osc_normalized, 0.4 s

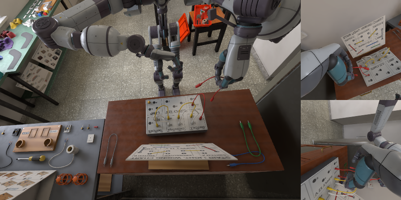R 562 15 206, 72 29 -63, -39 92 -2, 27, tips 24 25 133, 24 91 136, 9 54 93. L 704 169 346, -27 -12 -96, -96 -1 27, 0, tips 24 -48 134, 28 -64 136, 9 -56 79. Base. Camera 1030 -27 799, -49 -12 -86, 3 99 -16

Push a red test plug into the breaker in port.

[-0.018, 0.035, -0.129, 0.026, -0.134, 0.049, 0.53, 0.000, 0.000, 0.000, 0.000, 0.000, 0.000, 0.000, 0.000, 0.000, -0.341, -0.290, -0.023, 0.130, 0.205, -0.219, 1.00, 0.000, 0.000, 0.000, 0.000, 0.000, 0.000, 0.000, 0.000, 0.000, 0.000, 0.000, 0.000]
